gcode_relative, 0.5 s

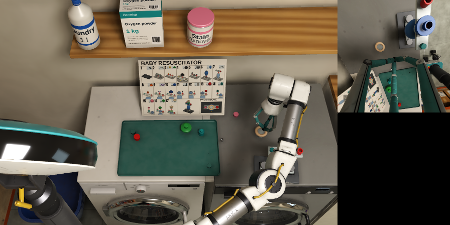R 592 -588 225, 0 1 -100, -76 65 1, 1, tips 0 -4 199, 9 5 199, -5 4 199. Base. Camera -194 -260 1564, 54 5 -84, 4 -100 -4

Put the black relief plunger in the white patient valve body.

G91 G1 X-73.2 Y-96.6 Z42.0 A0.0 B0.0 C0.5 S0.0
